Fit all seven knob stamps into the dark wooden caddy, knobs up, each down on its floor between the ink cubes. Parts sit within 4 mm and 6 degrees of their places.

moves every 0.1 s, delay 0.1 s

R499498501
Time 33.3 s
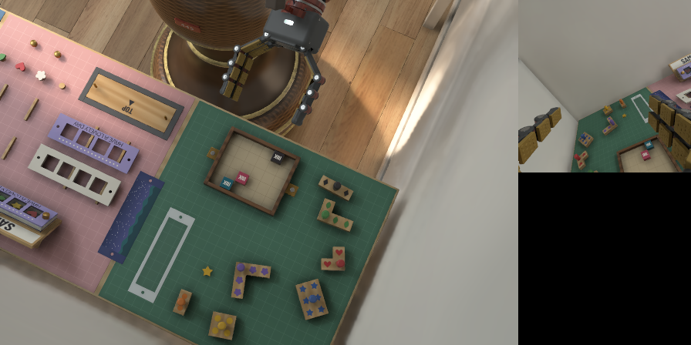C578 R502758335461526412423543547132e508640417

B500496500
B499485500
B498471500
B497457500
B497446500
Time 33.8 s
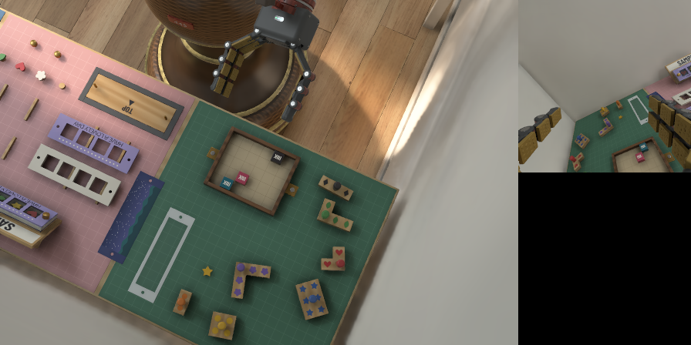C578 R498759337460526412423542547132e502639420

B497438500
B497436500
B496438501
B496444501
R503499501 B497453500
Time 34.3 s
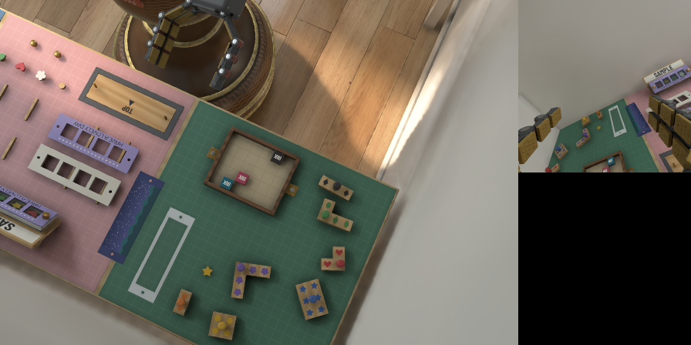C578 R467758352461526412423543547132e476640432

B498465500
B499480500
hold
hold
hold
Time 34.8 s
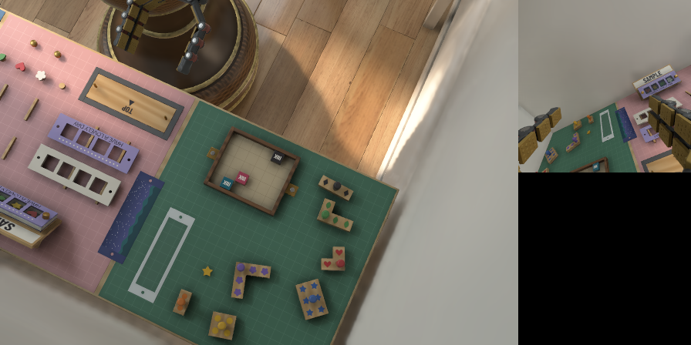C578 R456758357461526412423543547132e462640439

hold
hold
hold
hold
hold
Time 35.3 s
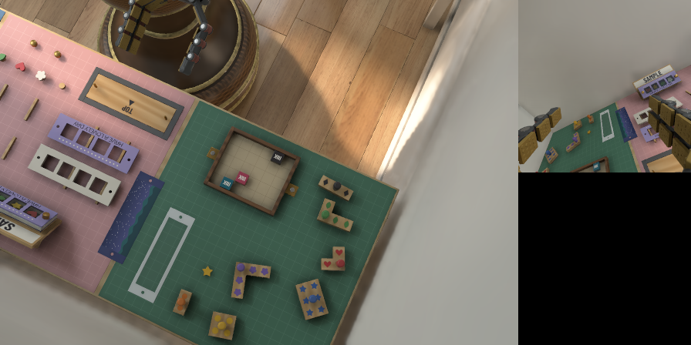C578 R456758357461526412423543547132e462640439

hold
hold
R501503493501498501460
R505508482502497501460
R509515468504495502460
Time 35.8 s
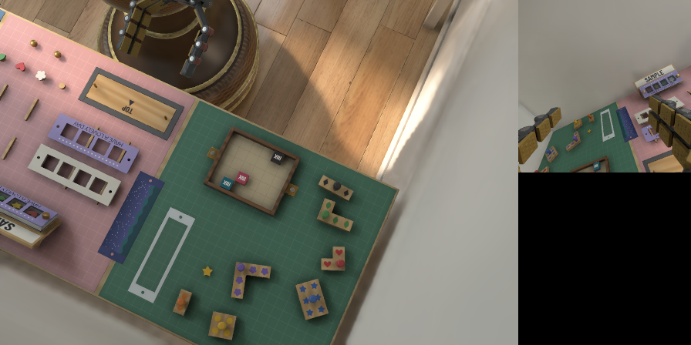C578 R457759356462527412422542546132e462640438

R512520458506493503500
R513523453507491504460
R514523452506491504460
R514522452506491504460
R515522451506490505460
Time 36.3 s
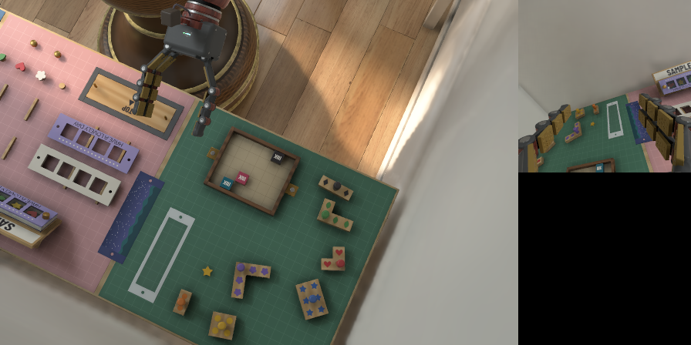C578 R463771332471534410414532540104e465647423

R515521450506490505460
R515521450506490505460
R514521450506491505463
R514521450506491505500
R515521450506490505500
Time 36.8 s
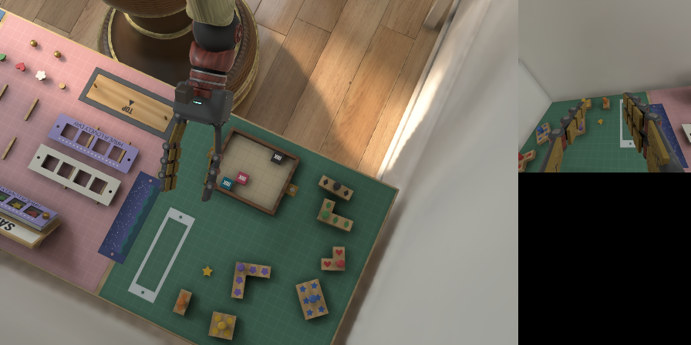C578 R470782308480540411407521530063e465657406

R515521450506490505500
R515520450505490506500
R515520450505490506500
R515521451505490506500
R515522452504490505500
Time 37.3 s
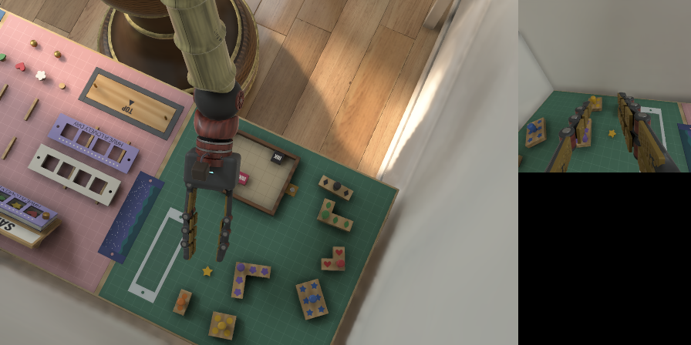C578 R477794282490548413402510516044e464669391

R513521458504491505500
R511520465503493504500
R508516477502495503500
R505512486501496502500
R502505495
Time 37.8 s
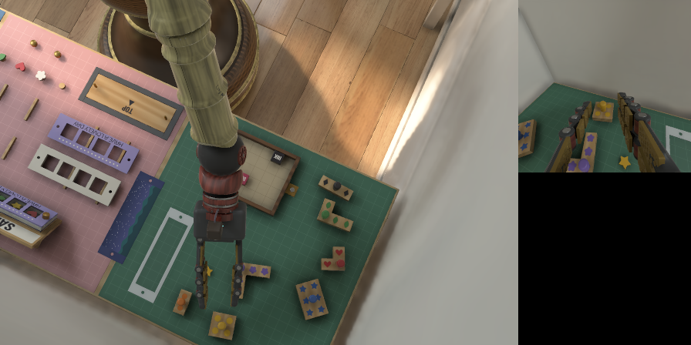C578 R483807261497553415400500503044e464683379

hold
R500498502
hold
hold
R500498501
hold
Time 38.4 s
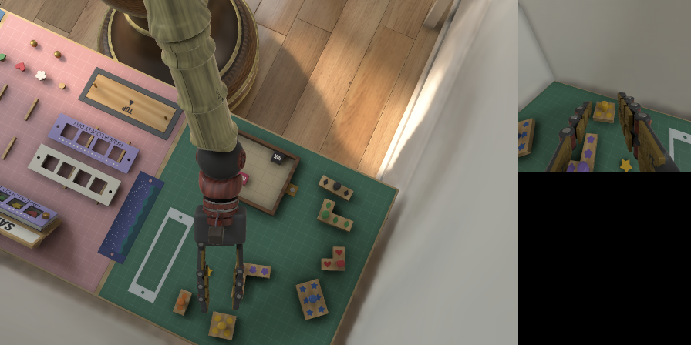C578 R484808260498553415400500502044e464685378

R499496502
hold
R499496502
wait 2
R500502496500500500483
R500507490
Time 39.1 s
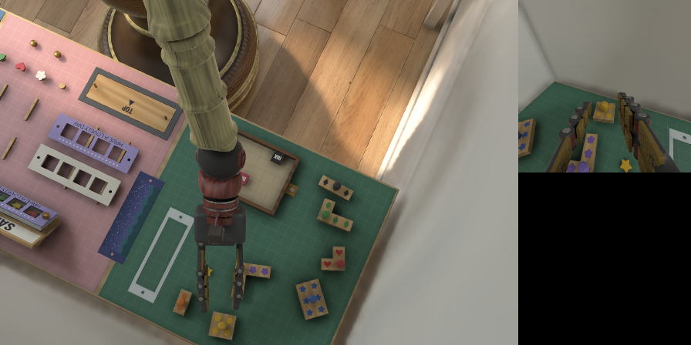C578 R484808260498553415400500502044e464685378

R500515485
R500518483
R499517486
R499513489
R499509493
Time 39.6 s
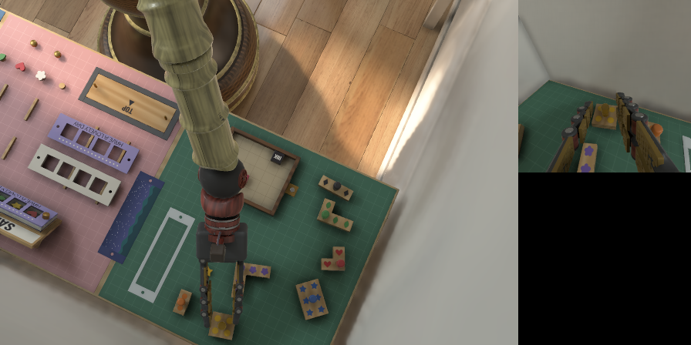C578 R484816252498554416400500502035e464694373

R499506495
R499502498
hold
hold
hold
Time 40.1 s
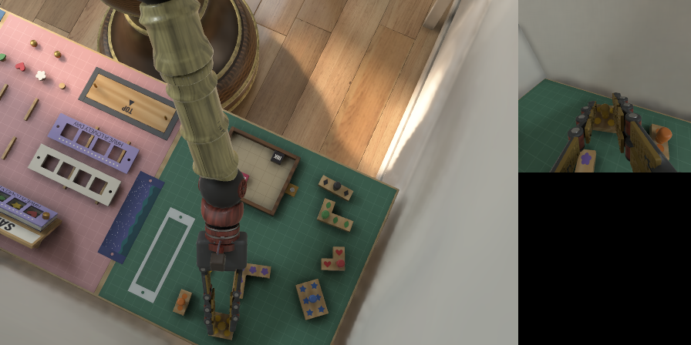C578 R484819249498553415400500502027e464699371

R499498501
hold
R498498501
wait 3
R499498501500500500473
hold
hold
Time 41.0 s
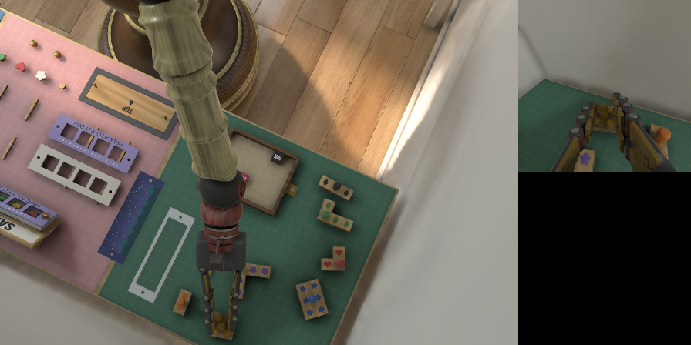C578 R483819249498553415400500502027e464699371

hold
hold
R500497502
hold
hold
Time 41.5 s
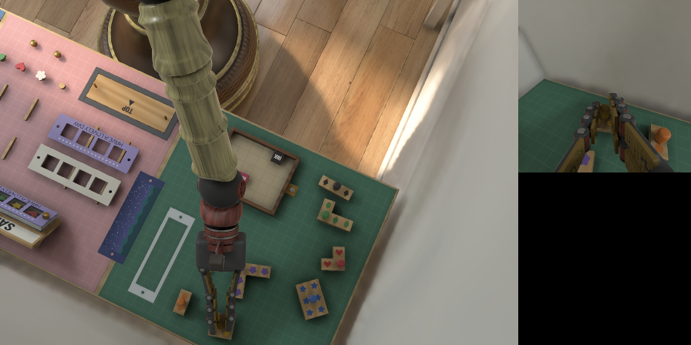C578 R483819249498553416400500502015e464699371

hold
hold
hold
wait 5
R499488502
R500477503
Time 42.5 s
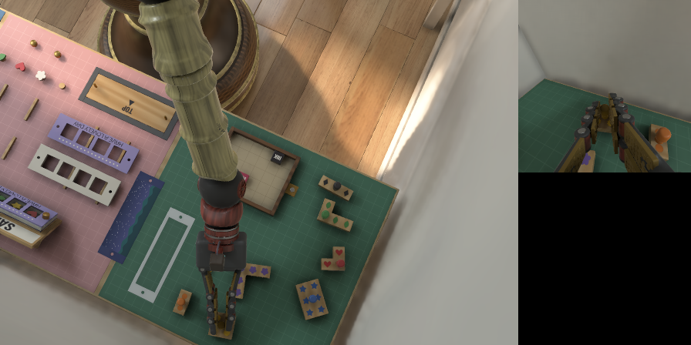C578 R484819249498553416400500502014e464699371

R501464508500501499500
R503460516500502500500
R508462529500504500500
R513470541500506500500
R517480550500506500500
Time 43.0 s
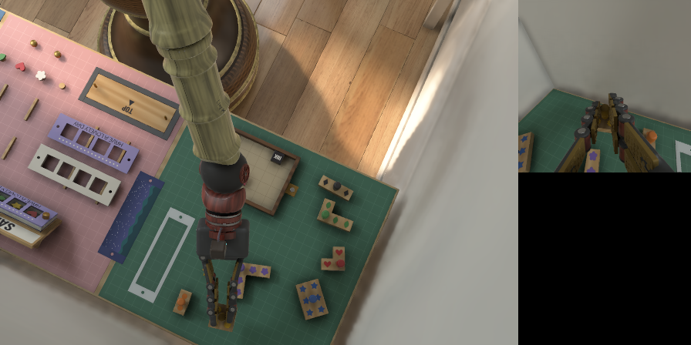C578 R485804255497553415400501504014e465685377

R517487553500506501500
R517493554501507501500
R517496555501507500500
R517499555500506500500
R517501556500506500500
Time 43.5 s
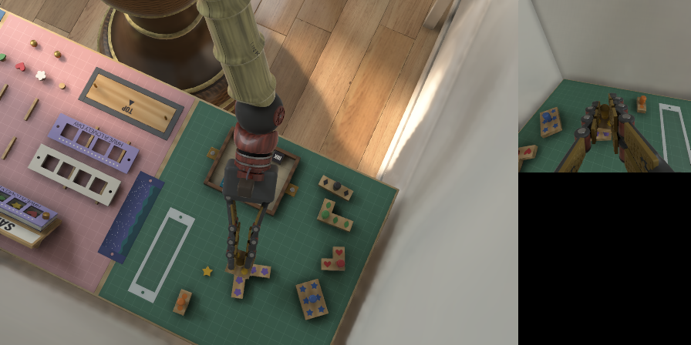C578 R494798281487553416401500515014e474673391

R517503555500506500500
R517505554501506500500
R515509548501505501500
R512510540
R509510528500502500500
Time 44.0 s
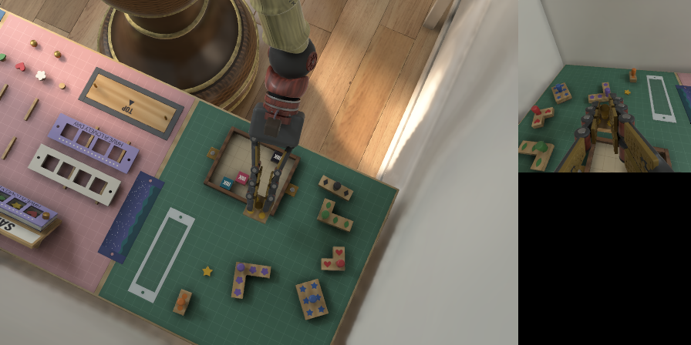C578 R503800307479554418403500524014e486669402

R505509519
R502506510500501500500
R500502505
hold
hold
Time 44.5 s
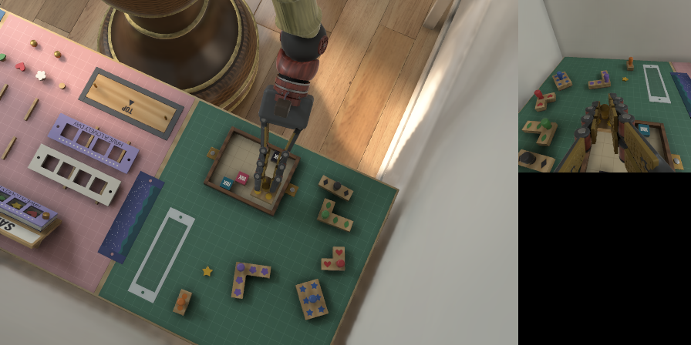C578 R506804315477553418404500526014e490672405

R500506501
R500515500
R500520500
R501517500
R499512502
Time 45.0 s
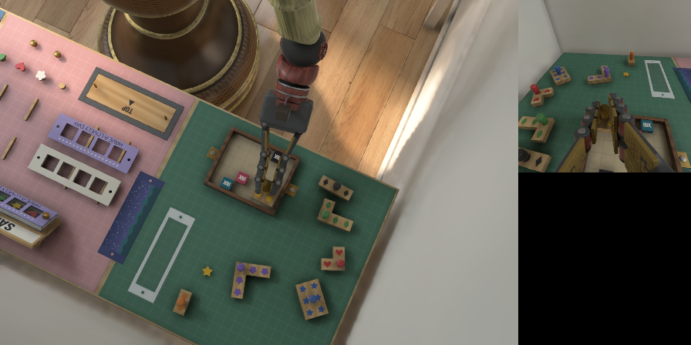C578 R506811315477553419404499527014e492676403

R499508502
R499506502
R499507501
R500507501
R500506501
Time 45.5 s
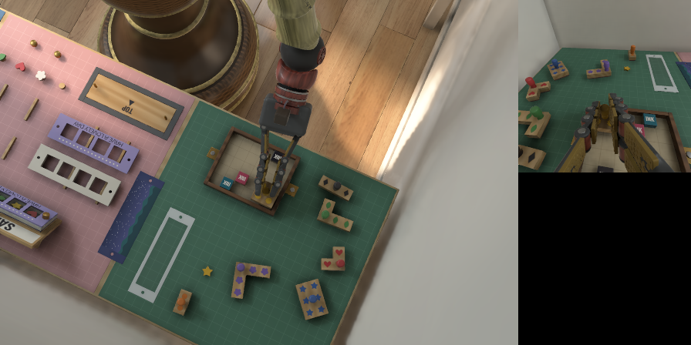C578 R506816315477553419404499526014e494681401

hold
hold
hold
hold
hold
R499498501500500500510
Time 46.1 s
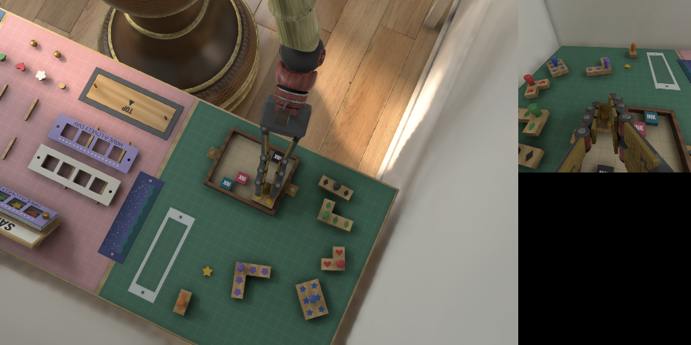C578 R506817315477553419404500526014e494682401

R499498501500500500507
hold
Re506503494
hold
hold
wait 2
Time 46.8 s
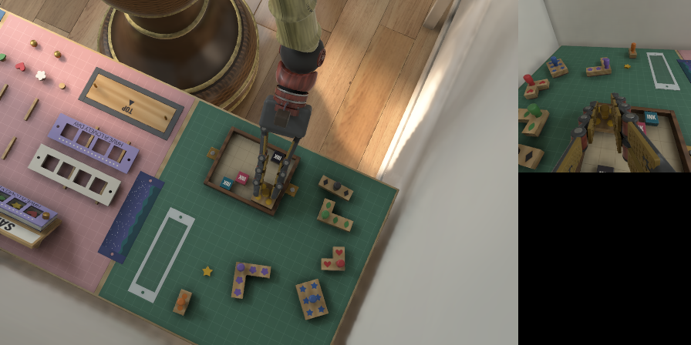C578 R506817315477553419404499526021e495682400

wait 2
R500489501
R500479501
R503470501500500499500
R508469502502500499523
R522474499504499499500
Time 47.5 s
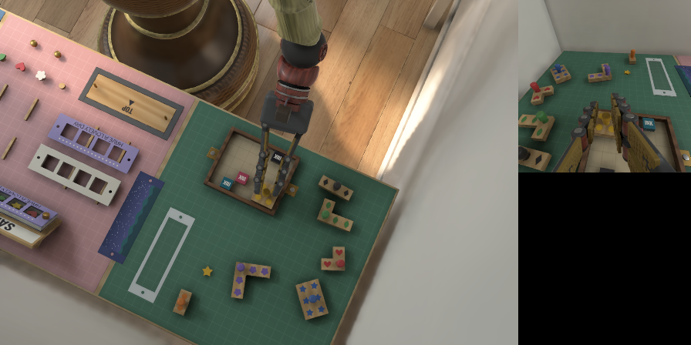C578 R507810315478554419404500526021e493677402

R536482497507498498500
R546493496509497498500
R550497496510496498500
R545502497510497498500
R538504498508497498500
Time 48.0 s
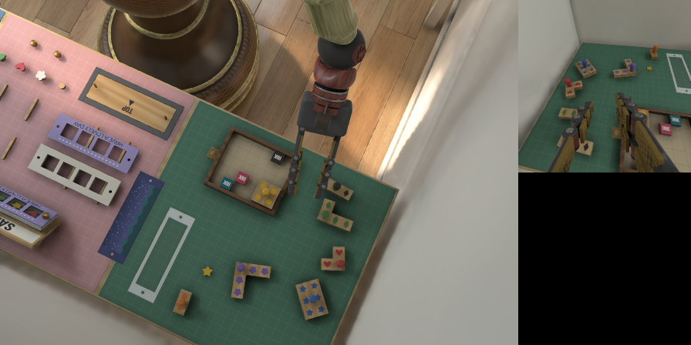C578 R527805313483565426402499522042e496671406

R526507499506498498500
R516507500
R507504500501499499500
hold
hold
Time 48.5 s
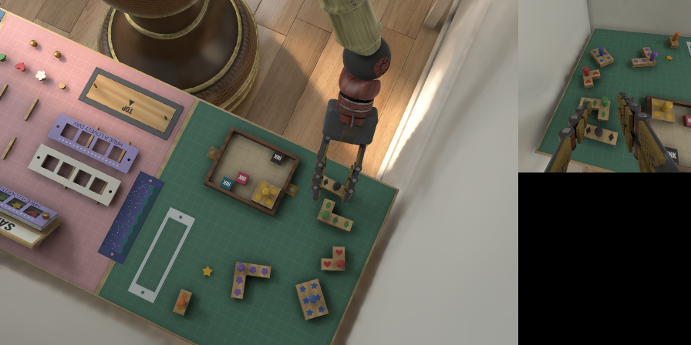C578 R537808312485571431402499520044e500675405

hold
hold
R498502496500500500483
R497507491
R496513487
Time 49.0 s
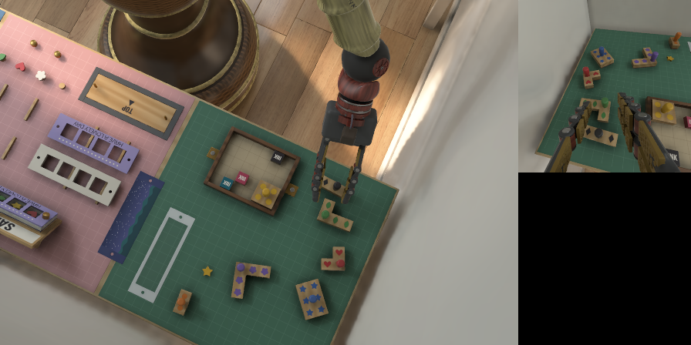C578 R537809310486571431402500520044e500675404

R497517487
R497515488
R497512492
R498508495
R498507497
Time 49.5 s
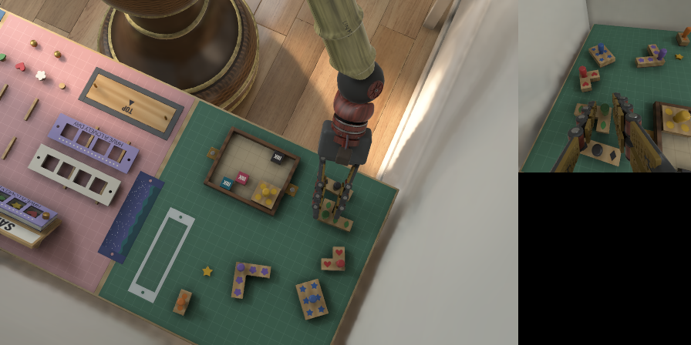C578 R536816304486571431402500520027e500683399

R499503498
hold
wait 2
R499498502500500500473
hold
hold
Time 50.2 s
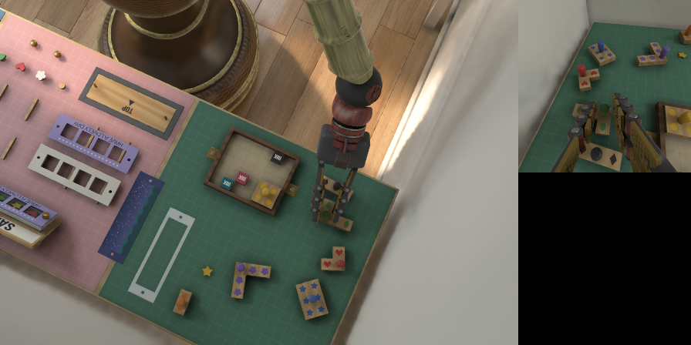C578 R536819303486571431402500520027e501685397

hold
hold
hold
hold
hold
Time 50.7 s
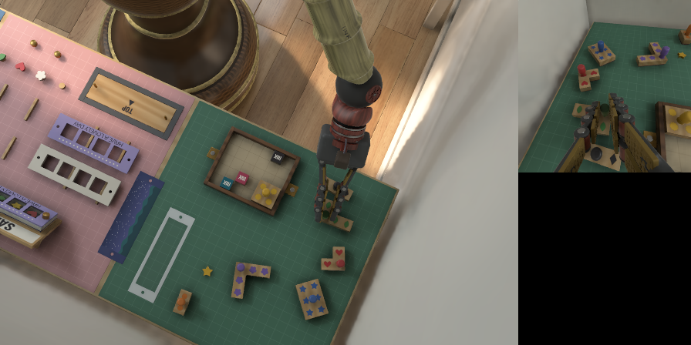C578 R536819303486571431402500520014e501685397

hold
hold
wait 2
R499488501
R498478501
R496468502502496499500
